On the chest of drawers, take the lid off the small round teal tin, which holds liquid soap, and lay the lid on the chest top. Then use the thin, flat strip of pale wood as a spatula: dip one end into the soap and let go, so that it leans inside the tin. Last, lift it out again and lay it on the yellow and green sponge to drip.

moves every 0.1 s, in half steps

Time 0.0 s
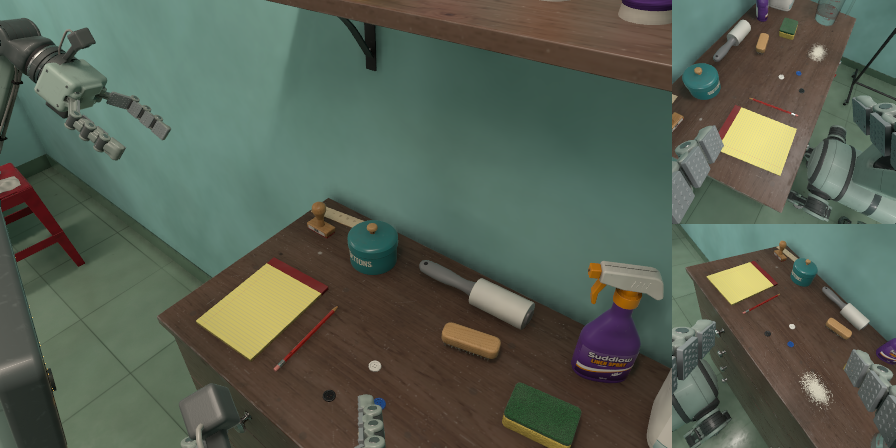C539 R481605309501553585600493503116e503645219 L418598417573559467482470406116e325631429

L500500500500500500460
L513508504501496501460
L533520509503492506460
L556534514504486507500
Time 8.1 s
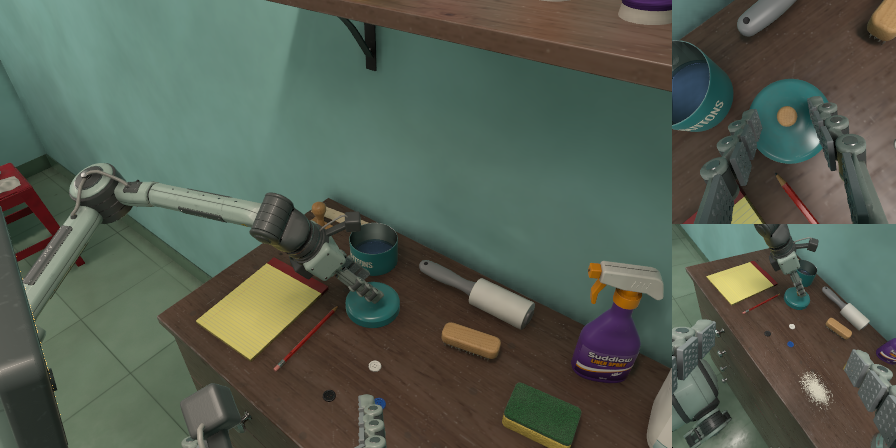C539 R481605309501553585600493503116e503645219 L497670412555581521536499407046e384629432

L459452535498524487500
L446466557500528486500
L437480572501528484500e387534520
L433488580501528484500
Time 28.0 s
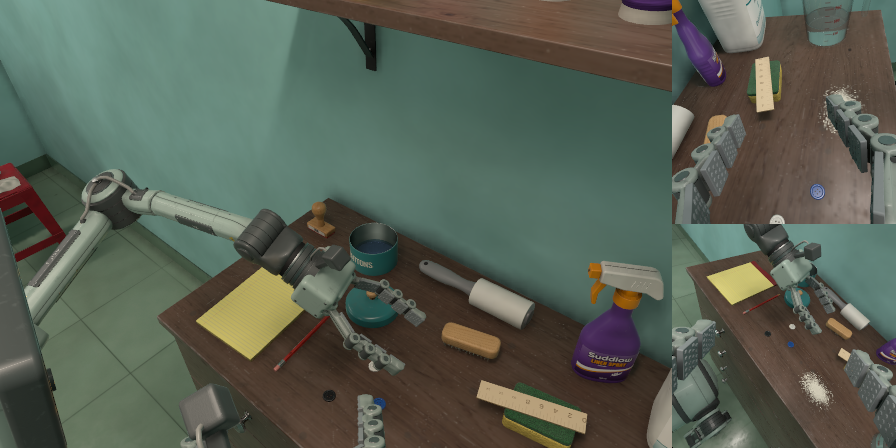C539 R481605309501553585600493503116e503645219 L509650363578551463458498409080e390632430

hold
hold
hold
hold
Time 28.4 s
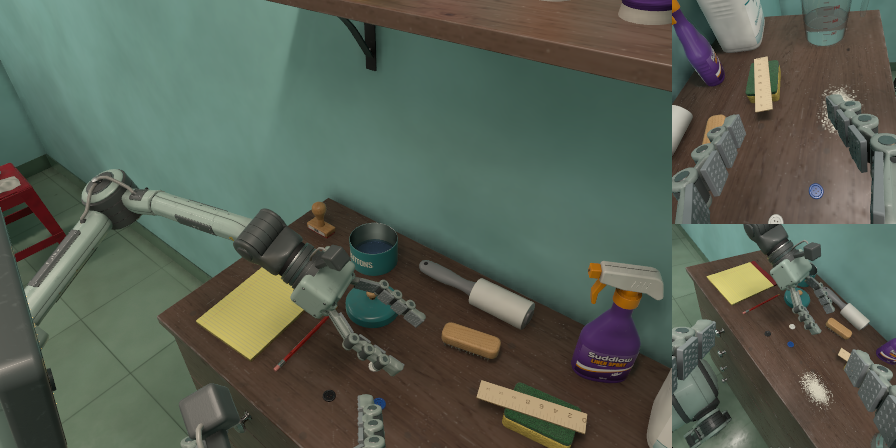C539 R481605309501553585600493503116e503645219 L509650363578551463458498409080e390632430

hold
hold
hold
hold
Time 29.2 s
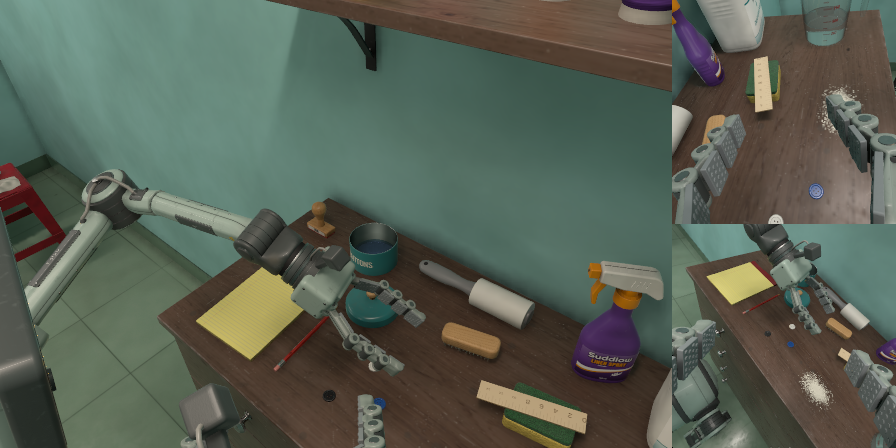C539 R481605309501553585600493503116e503645219 L509651363578551463458498409080e390632430

hold
hold
hold
hold
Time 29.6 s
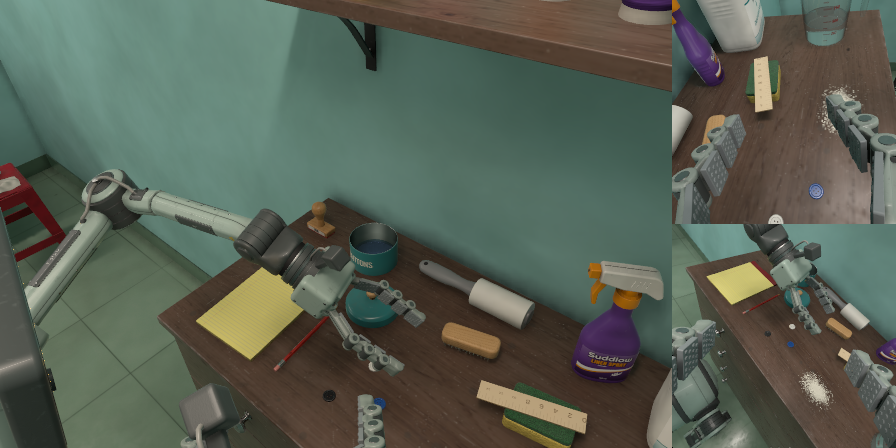C539 R481605309501553585600493503116e503645219 L509651363578551463458498409080e390632430

done
